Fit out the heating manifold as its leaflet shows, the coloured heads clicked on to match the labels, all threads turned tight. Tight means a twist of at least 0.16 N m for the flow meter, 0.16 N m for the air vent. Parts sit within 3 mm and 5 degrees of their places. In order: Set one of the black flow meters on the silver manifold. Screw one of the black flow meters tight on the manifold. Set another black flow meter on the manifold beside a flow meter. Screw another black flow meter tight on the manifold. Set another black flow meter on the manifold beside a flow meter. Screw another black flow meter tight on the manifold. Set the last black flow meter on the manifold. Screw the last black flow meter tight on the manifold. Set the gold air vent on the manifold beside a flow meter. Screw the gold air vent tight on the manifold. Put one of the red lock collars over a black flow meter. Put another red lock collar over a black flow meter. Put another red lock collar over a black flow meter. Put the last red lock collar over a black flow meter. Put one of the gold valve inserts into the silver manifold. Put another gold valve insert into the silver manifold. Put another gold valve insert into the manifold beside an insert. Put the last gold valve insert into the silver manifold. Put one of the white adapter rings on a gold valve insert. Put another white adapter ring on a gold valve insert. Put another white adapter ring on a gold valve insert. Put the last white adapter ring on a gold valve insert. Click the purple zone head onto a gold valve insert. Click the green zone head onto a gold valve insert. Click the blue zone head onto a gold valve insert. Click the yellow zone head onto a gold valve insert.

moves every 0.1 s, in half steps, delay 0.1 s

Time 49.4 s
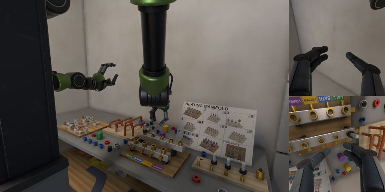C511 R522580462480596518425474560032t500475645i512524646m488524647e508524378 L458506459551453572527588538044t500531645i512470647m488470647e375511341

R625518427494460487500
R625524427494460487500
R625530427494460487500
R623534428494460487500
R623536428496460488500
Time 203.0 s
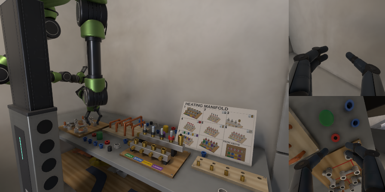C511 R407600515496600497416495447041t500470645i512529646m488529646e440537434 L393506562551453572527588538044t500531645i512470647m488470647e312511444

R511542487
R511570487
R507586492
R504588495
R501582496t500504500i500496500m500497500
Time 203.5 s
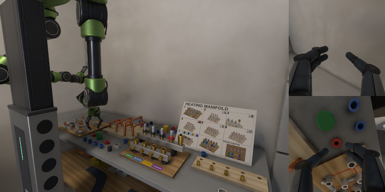C511 R408610513496600497416495447041t500470645i512529646m488529646e440537433 L394506562551453572527588538044t500531645i512470647m488470647e312511444

R501564498m500496500
R501548498t500505500i500496500m500496500
R501530498t500504500i500496500m500496500
Rt500504500i500496500m500496500
Rt500503499i500498500m500498500
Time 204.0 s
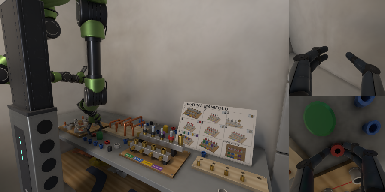C511 R408621513496600497416495447031t500476645i512524646m488524646e439537436 L394506562551453572527588538044t500531645i512470647m488470647e312511444

Rt500515495i500489497m500489497
Rt500526488i500481493m500480493
Rt500528486i500478491m500476491
R500496500t500525489i500479492
R503478499t500523490m500477491
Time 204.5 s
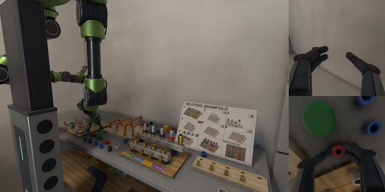C511 R408622513496600497416495447024t500481643i512521646m488523646e438537436 L394506562551453572527588538044t500531645i512470647m488470647e312511444

R510456495500502500500m500477492
R530428488500506500500t500522491
R554408475500512500500
R580402463500516500500
R600406454500520500500t500522491i500481493m500479492
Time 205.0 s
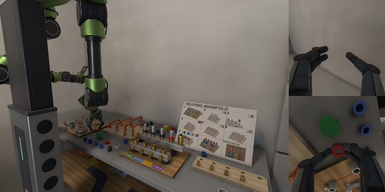C511 R413611511495600498414495450025t500480644i512521646m488522646e441537431 L393506562551453572527588538044t500531645i512470647m488470647e312511444

R615416449500522500500
R625426446498526499500t500521492i500482494m500480493
R630434444499526497500t500520492
R632440443499528497500i500483494m500481493
R635446441501528498500t500520492
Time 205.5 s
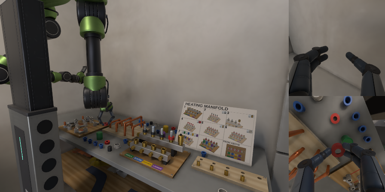C511 R433596503494600498408494462025t500480644i512521646m488522646e445535415 L394506562551453572527588538044t500531645i512470647m488470647e312511444

R636452439501528498500
R637456440501528498500t500519493m500482494
R638460438499528497500i500484494
R640464439499528497500
R640468439499528497500
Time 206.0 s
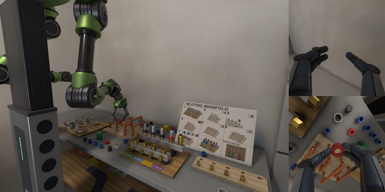C511 R459587492494600500402494480025t500479644i512521646m488522646e436532403 L394506561551453572527588538044t500531645i512470647m488470647e312511444

R640472439499528497500t500518493
R642474440499526497500
R640480439499524497500
R635486441499520497500
R612494450499516497500
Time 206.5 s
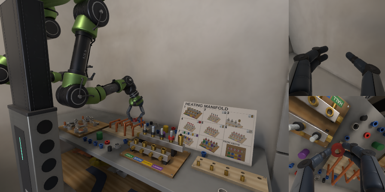C511 R486581481493600500400493497025t500479644i512521646m488522646e422532410 L394506562551453572527588538044t500531645i512470647m488470647e312511444

R587502462499512497500
R556504476
hold
hold
hold
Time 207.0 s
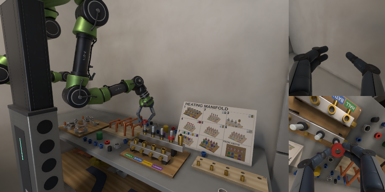C511 R502581474494600501400494505025t500479644i512521646m488522646e422534419 L394506562551453572527588538044t500531645i512470647m488470647e312511444

hold
hold
R500508500
R499518502499500502500
R499530502
R499538502
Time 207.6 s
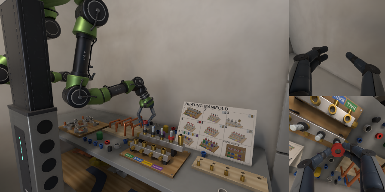C511 R502583474494600500400494505025t500479644i512521646m488522646e422534419 L394506562551453572527588538044t500531645i512470647m488470647e312511444

R500544500
R498548499
R498550499
R498548499
R500542500
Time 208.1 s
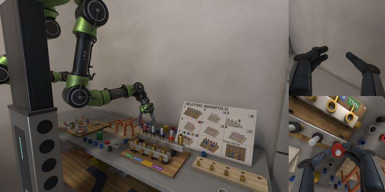C511 R502590474494600500400494505025t500479644i512521646m488522646e422534419 L394506562551453572527588538044t500531645i512470647m488470647e312511444

R500532500
R500522500
hold
hold
hold
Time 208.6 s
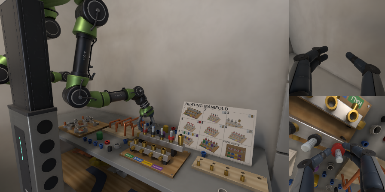C511 R502596474494600500400494505025t500479644i512521646m488522646e422534420 L394506562551453572527588538044t500531645i512470647m488470647e312511444

hold
R501502498t500514495i500488496m500486495
R501500498t500505499i500496499m500495499
Rt500499500i500501500m500501500
R500496500t500498500i500502500m500502500
R500480500t500497500i500503500m500503500
R498456499t500497500i500503500m500503500
R491428501
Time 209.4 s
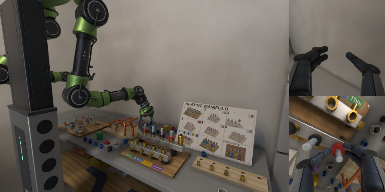C511 R502595474494600500400494505031t500476644i512524646m488525646e422534420 L394506562551453572527588538044t500531645i512470647m488470647e312511444

R480412503500498500500t500497500i500503500m500502500
R459418506t500497500i500503500
R436438510500496500500t500497501m500501500
R407468515500494500500m500501500
R382496520500492500500t500498501
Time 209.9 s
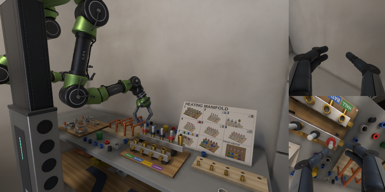C511 R496581475494600500400494504039t500472645i512528646m488528646e421533416 L394506562551453572527588538044t500531645i512470647m488470647e312511444

R368522523500490500500
R361540523500488500500
R364554522500488500500
R365564520500488500500
R368570521502488501500
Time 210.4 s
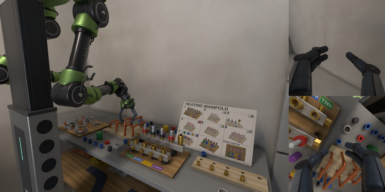C511 R470586479496600499400495497040t500471646i512528646m488528646e425529399 L393506561551453572527588538044t500531645i512470647m488470647e312511444

R373576521501488503500
R377580520501490503500
R386582520499490502500
R405576516
R429564512
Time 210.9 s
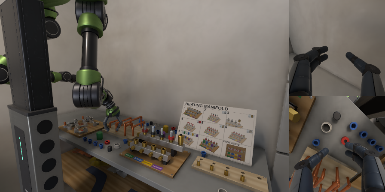C511 R449599483496600499401496490040t500471646i512528646m488528646e444529397 L394506561551453572527588538044t500531645i512470647m488470647e312511444

R457542507501498503500
hold
R491510501
hold
hold
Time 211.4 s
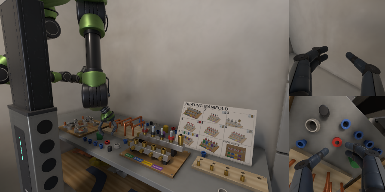C511 R440607484495600500401495488040t500471646i512528646m488528646e449531402 L394506562551453572527588538044t500531645i512470647m488470647e312511444

hold
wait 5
R500522500
R497546501498498499500
R497564501
R497568501t500504500i500497500m500496500
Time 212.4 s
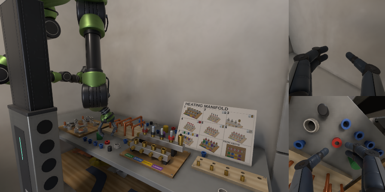C511 R439610484495600499401495488040t500471646i512528646m488528646e449531403 L394506561551453572527588538044t500531645i512470647m488470647e312511444

R498560499t500505500i500496500
R501548498t500505500m500496500
R500530500t500505500i500496500m500496500
Rt500501500i500500501m500499500
Rt500509497i500494499m500494499
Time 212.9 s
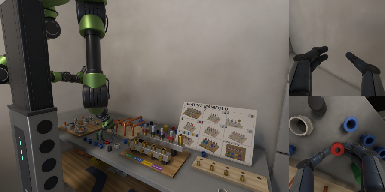C511 R439621484495600499401495487031t500476646i512524646m488524646e448532406 L394506562551453572527588538044t500531645i512470647m488470647e312511444

Rt500521492i500484495m500484495
Rt500530485i500476491m500476491
Rt500527487i500478491m500478491
R500496500t500523490i500479493m500481493
R505478504t500516495i500484495m500486496
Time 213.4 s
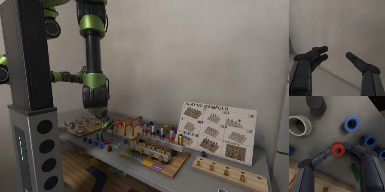C511 R439622484495600499401495487025t500480644i512523646m488521646e448532407 L394506562551453572527588538044t500531645i512470647m488470647e312511444

R512454509t500515495i500485495m500487496
R524422515t500515495
R538398523500498500500
R554382527t500514495i500486496m500488496
R569376526500496500500t500516494i500485495m500486496
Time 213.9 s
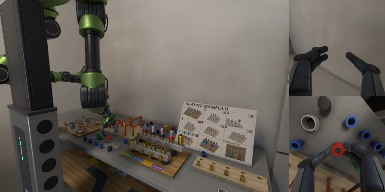C511 R442612486495600499401495487026t500479644i512523646m488521646e447532404 L394506562551453572527588538044t500531645i512470647m488470647e312511444

R584378521t500518493i500483495m500485495
R597384515t500520492i500482494m500483494
R610396509501496498500
R619408502
R630422495501496498500t500519493m500484495
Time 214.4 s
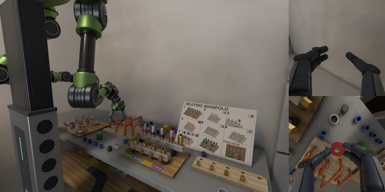C511 R458589490494600499401494485026t500479644i512523646m488521646e437531403 L394506562551453572527588538044t500531645i512470647m488470647e312511444

R637434487499496497500
R644448481499496497500
R647462472499496497500
R648476463501496498500
R647488454501496498500t500518494i500484495m500486495
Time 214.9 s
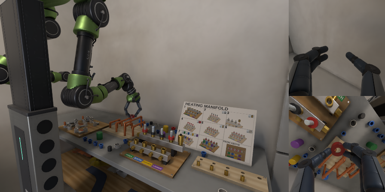C511 R484577488494600499402494483025t500479644i512523646m488521646e427533413 L394506562551453572527588538044t500531645i512470647m488470647e312511444

R642502444501496498500t500517494
R634512432
R608524423499496497500
R578530416
R539530423
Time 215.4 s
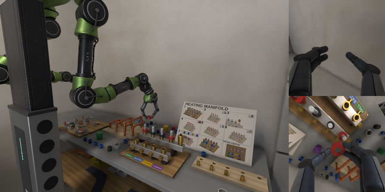C511 R510576477494600499402494480026t500479644i512523646m488521646e427536425 L394506562551453572527588538044t500531645i512470647m488470647e312511444

R509526435
R493516457t500514495i500487496m500489496
R492508476501500498500t500510497i500489497m500491497
hold
Rt500511497
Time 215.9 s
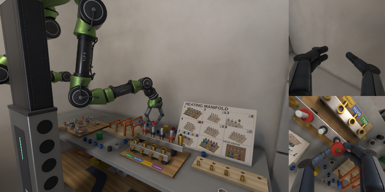C511 R514581466495600498402495479026t500479645i512523646m488521646e423535426 L394506561551453572527588538044t500531645i512470647m488470647e312511444

hold
hold
R499508502500500496500
R497516501500500494500
R497528501
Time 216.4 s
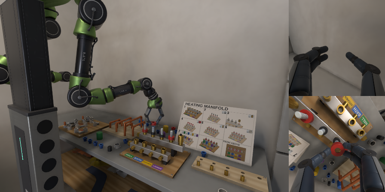C511 R514581465496600499402495479026t500478645i512523646m488521646e422535426 L394506562551453572527588538044t500531645i512470647m488470647e312511444

R498536499
R500544500
R500548500
R500550500
R500548500
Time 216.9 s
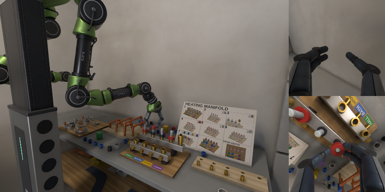C511 R514588466498600499402497479026t500478645i512523646m488521646e421535425 L394506562551453572527588538044t500531645i512470647m488470647e312511444

R500542500
R498534499
hold
R500510500
R500504500
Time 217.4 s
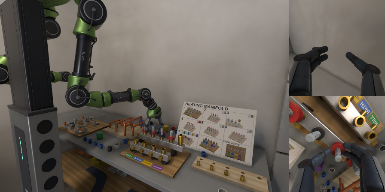C511 R514596466498600499402498479026t500478645i512523646m488521646e421535425 L394506562551453572527588538044t500531645i512470647m488470647e312511444

hold
Rt500514495i500488496m500489497
Rt500516494i500487495m500488496
Rt500513496i500489497m500490497
Rt500504499i500496499m500497499
R500500500t500499500i500501500m500501500
Rt500497500i500502500m500502500
R500496500t500496500i500503500m500503500
R500480500t500496500i500504500m500504500
R499458502i500503500
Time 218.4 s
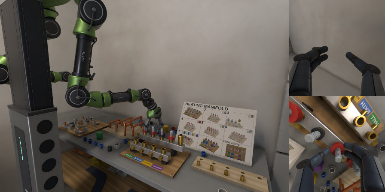C511 R514596466498600499402498479033t500475645i512525646m488524646e421535425 L394506562551453572527588538044t500531645i512470647m488470647e312511444

R504434508503508499500t500497500i500501500
R512420519504516500500i500501500m500502500
R528414547507528498500t500498500
R544414572507536498500
R556420596507544498500
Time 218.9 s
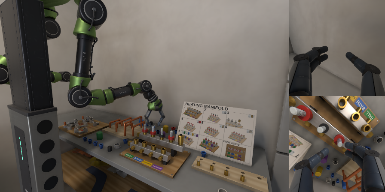C511 R516583469499600501401499488039t500471645i512528646m488527646e423535426 L394506561551453572527588538044t500531645i512470647m488470647e312511444

R564430609509546499500
R568438617509548499500
R571444620509548499500m500501501
R570448622510548497500
R572452623510548497500
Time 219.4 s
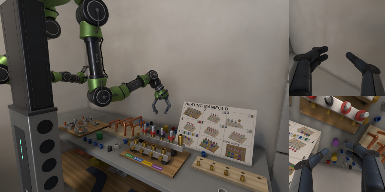C511 R529570491501600507402499519040t500471645i512528646m488528646e443537437 L394506562551453572527588538044t500531645i512470647m488470647e312511444

R572456623510548497500
R572460623510548497500
R571462625510548497500
R571466625510548497500
R573468625510548497500
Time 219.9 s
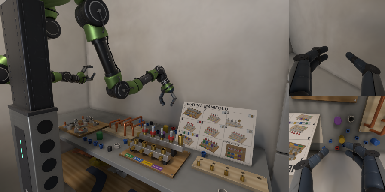C511 R543563515505599512413499549041t500471645i512528646m488529647e463531457 L394506562551453573527588538044t500531645i512470647m488470647e312511444

R571470625510548497500
R570474622510546497500
R564478614510544497500
R554488595508536496500
R540496570507528498500
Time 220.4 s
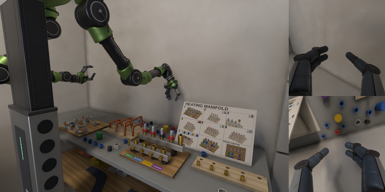C511 R556559537510598515430496571041t500471645i512528646m488529647e480515478 L394506562551453573527588538044t500531645i512470647m488470647e312510444

R523500543504518500500
R512500519503510499500
hold
R500498500
hold
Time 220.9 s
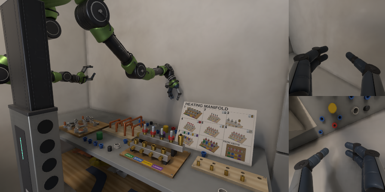C511 R562559546513598516440495580041t500471645i512528646m488529647e486505487 L394506562551453572527588538044t500531645i512470647m488470647e312510443

hold
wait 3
R497496497
hold
hold
hold
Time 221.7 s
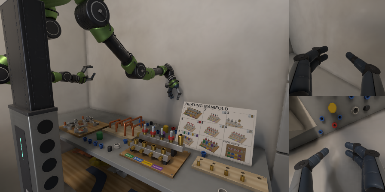C511 R562558546514598516440495580041t500471645i512528646m488529647e486505487 L394506562551453572527588538044t500531645i512470647m488470647e312510443

hold
R498502499 L498502499
R498508499e502508501 L498510499e502512501
R499520497e502522501 L499522497e502524501
R499534497e502538501 L499536497e499540502
R499550497e502548501 L499550497e499550502
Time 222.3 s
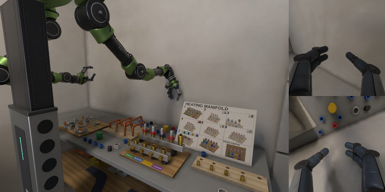C511 R562560546514598516440495580041t500471645i512528646m488529647e486507487 L394508562551453572527588538044t500531645i512470647m488470647e312512443

R498562499e502554501 L498562499e501556503
R498566499e502556501 L498566499e502558501
R498562499e502556501 L496564499e502560501
R498562499e500558500 L497562497e502560501
R499560497e500558500 L497560497e500560500
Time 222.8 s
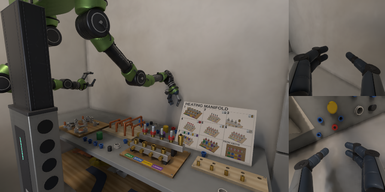C511 R562571546513598516440495580041t500471645i512528646m488529647e486517487 L394519562551453572527588538044t500531645i512470647m488470647e312522444

R499556497e502558501 L499558497e499560502
R499556497e502558501 L498558499e501560503
R499556497e502558501 L498558499e501560503
R498558499e500558500 L498558499e502560501
R498554499e500558500 L498556499e502560501
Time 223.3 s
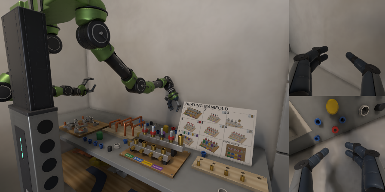C511 R562584546514598516440495580041t500471645i512528646m488529647e486528487 L394531562551453573527588538044t500531645i512470647m488470647e312533444

R498554499e500558500 L499554497e500560500
R498556499e502558501 L499556497e499560502
R499558497e502558501 L499558497e499560502
R499558497e502558501 L498560499e502560501
R499556497e500558500 L498558499e502560501
